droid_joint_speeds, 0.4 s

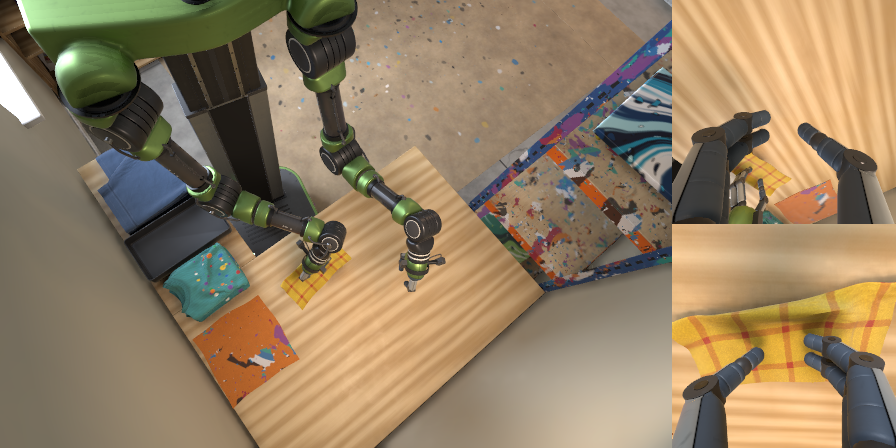R joints -46 14 75 -37 -106 -68, 435 41 29, 2 1 -100, -32 95 0, 43, tips 0 -31 145, 12 30 147, -12 30 147. L joints 13 12 103 26 -77 147, 598 268 187, 9 -4 -99, 91 -40 10, 30, tips 0 24 146, 12 -23 147, -12 -23 146. Torso joints 705. Base. Camera 661 -98 1399, -24 19 -95, 44 90 7

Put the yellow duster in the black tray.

[0.00, 0.01, -0.04, 0.01, 0.02, 0.02, 0.66, 0.000, 0.000, 0.000, 0.000, 0.000, 0.000, 0.000, 0.000, 0.000, 0.00, 0.00, 0.00, 0.00, 0.00, 0.00, 0.77, 0.000, 0.000, 0.000, 0.000, 0.000, 0.000, 0.000, 0.000, 0.000, 0.000, 0.000, 0.000, 0.000]
